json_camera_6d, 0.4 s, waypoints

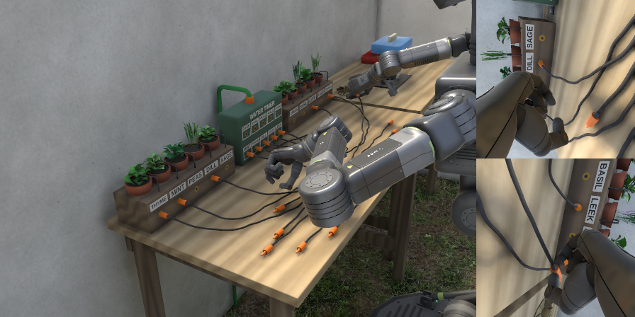R 477 -248 1918, 13 28 95, -96 26 6, 3, tips 18 33 106, 18 58 108, 7 45 63, -10 43 57, -22 42 51. L 100 78 1316, -46 88 -5, 65 30 -70, 11, tips 17 -29 106, 18 -66 108, 6 -44 74, -10 -40 66, -21 -39 60. Base. Camera 1524, -6 -89 -44
{"right": {"position": [0.477, -0.248, 1.918], "rotation": [0.232, 0.924, -0.304, -0.963, 0.262, 0.059], "gripper": 0.003, "thumb": [0.018, 0.033, 0.106], "index": [0.018, 0.058, 0.108], "middle": [0.007, 0.045, 0.063], "ring": [-0.010, 0.043, 0.057], "little": [-0.022, 0.042, 0.051]}, "left": {"position": [0.100, 0.078, 1.316], "rotation": [0.603, 0.355, 0.714, 0.649, 0.301, -0.698], "gripper": 0.011, "thumb": [0.017, -0.029, 0.106], "index": [0.018, -0.066, 0.108], "middle": [0.006, -0.044, 0.074], "ring": [-0.010, -0.040, 0.066], "little": [-0.021, -0.039, 0.060]}, "base": [0.000, 0.000, 0.000]}

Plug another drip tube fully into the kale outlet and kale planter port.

{"right": {"position": [0.477, -0.248, 1.918], "rotation": [0.233, 0.923, -0.305, -0.963, 0.262, 0.059], "gripper": 0.000, "thumb": [0.018, 0.037, 0.105], "index": [0.019, 0.054, 0.106], "middle": [0.007, 0.045, 0.063], "ring": [-0.010, 0.043, 0.057], "little": [-0.021, 0.041, 0.051]}, "left": {"position": [0.110, 0.111, 1.310], "rotation": [0.586, 0.349, 0.732, 0.674, 0.293, -0.679], "gripper": 0.011, "thumb": [0.017, -0.028, 0.106], "index": [0.017, -0.066, 0.108], "middle": [0.006, -0.044, 0.074], "ring": [-0.010, -0.040, 0.065], "little": [-0.021, -0.039, 0.060]}, "base": [0.000, 0.000, 0.000]}
